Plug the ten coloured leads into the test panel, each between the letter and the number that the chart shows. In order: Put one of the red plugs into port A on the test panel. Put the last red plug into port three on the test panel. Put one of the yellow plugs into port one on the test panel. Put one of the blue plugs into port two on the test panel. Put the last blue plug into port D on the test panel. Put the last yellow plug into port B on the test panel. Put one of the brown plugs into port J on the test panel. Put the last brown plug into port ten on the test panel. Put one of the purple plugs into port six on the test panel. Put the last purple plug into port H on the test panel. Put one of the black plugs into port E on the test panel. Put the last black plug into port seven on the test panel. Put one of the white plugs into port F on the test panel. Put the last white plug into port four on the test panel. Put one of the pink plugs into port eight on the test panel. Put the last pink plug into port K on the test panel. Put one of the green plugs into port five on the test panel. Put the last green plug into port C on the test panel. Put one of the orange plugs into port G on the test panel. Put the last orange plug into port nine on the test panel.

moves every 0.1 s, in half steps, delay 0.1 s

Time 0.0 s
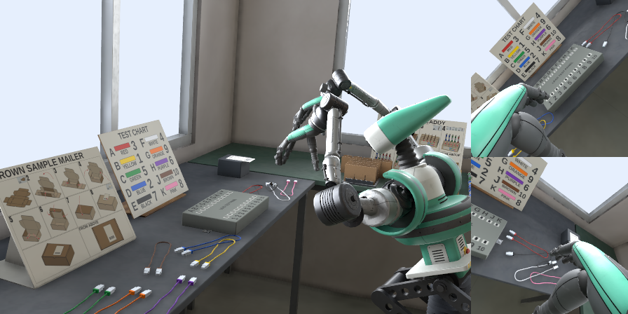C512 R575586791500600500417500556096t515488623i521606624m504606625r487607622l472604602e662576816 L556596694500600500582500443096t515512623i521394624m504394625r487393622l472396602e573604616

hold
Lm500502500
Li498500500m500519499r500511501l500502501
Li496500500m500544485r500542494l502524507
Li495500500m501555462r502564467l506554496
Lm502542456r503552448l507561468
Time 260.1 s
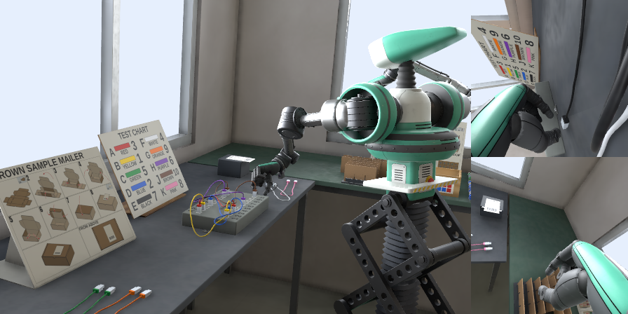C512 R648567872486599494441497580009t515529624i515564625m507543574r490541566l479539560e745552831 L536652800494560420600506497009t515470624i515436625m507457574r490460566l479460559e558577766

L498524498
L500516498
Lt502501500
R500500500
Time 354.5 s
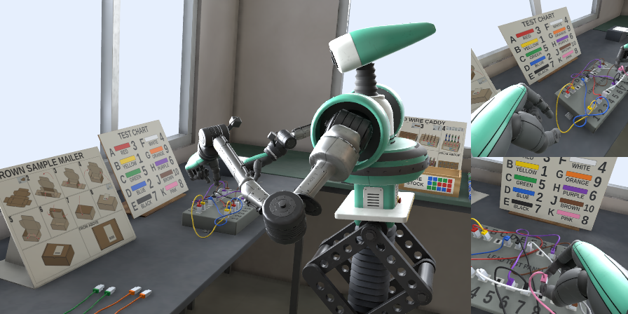C512 R520634758483588456409503541002t514534625i516557626m507545564r490543557l478541552e629563790 L490608670533587537574501432009t515470624i515436625m506456574r490460566l479461559e535601571

R502522498
R508516497
R513510496
R519504492
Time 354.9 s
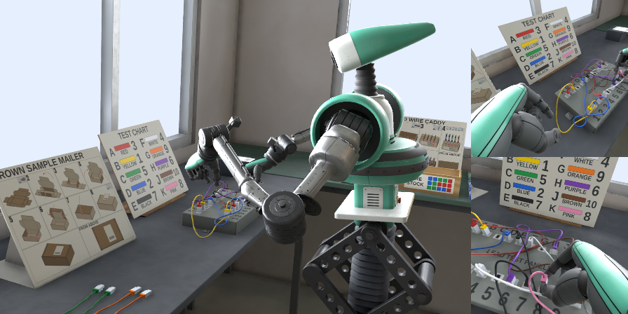C512 R520639757483588456409503541002t514534625i516557626m507545564r490543557l478541552e627564790 L490609670533587537574501432009t515470624i515436625m506456574r490460566l479461559e535601571

R521500491
R519500492
hold
R502500500
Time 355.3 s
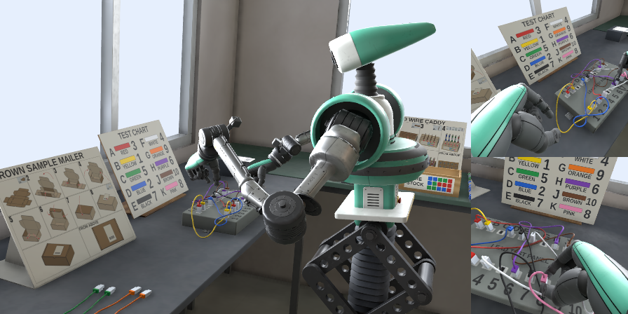C512 R524639756483588456409503541002t514534625i516557626m507545564r490543557l478541552e630563789 L490609670533587537574501432009t515470624i515436625m506456574r490460566l479461559e535601571

R494500503t502510497i501490496
R491500505t502512497i502488496
R494498503t502509498i501491498
hold
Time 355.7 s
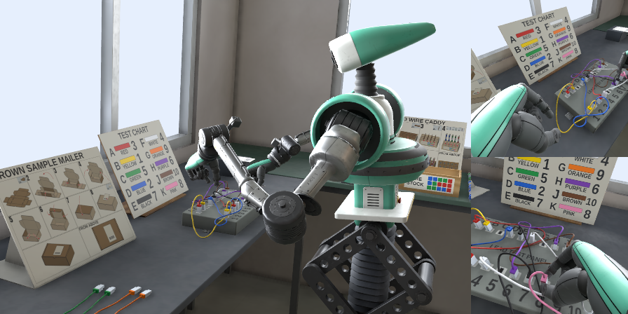C512 R523639756483588456409503541001t514534625i516557626m507545564r490543557l478541552e630564789 L490609670533587537574501432009t515470624i515436625m506456574r490460566l479461559e535601571

Ri501491497
Rt501509498i501490497
hold
hold
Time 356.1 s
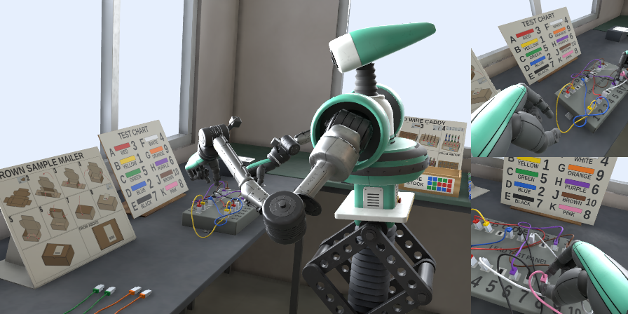C512 R523639756483588456409503541002t514534625i516557626m507545565r490543557l478541552e630564789 L490608670533587537574501432009t515470624i515436625m506456574r490460566l479461559e535601571

hold
R500500500
hold
hold
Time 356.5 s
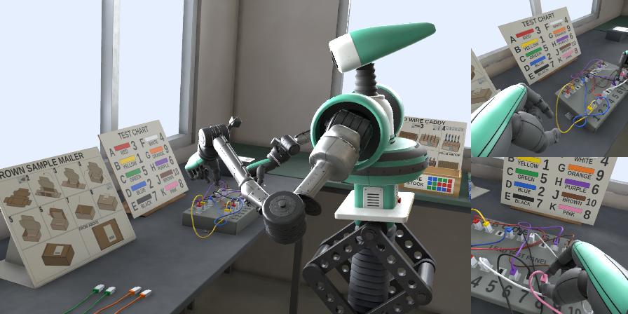C512 R523639756483588456409503541002t514534625i516557627m507545565r490543557l478541552e630564789 L490609670533587537574501432009t515470624i515436625m506456574r490460566l479461559e535601571

hold
R500500500501500506500
R500500498503498510500
R500500498502496512500
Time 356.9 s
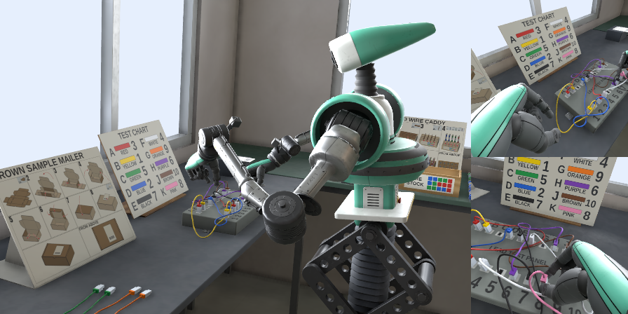C512 R523639756481588457409500541002t514534625i516557627m507545565r490543557l478541552e630564789 L490609670533587537574501432009t515470624i515436625m506456574r490460566l479461559e535601571

R500500500501496510500
R500500500501498506500
hold
hold
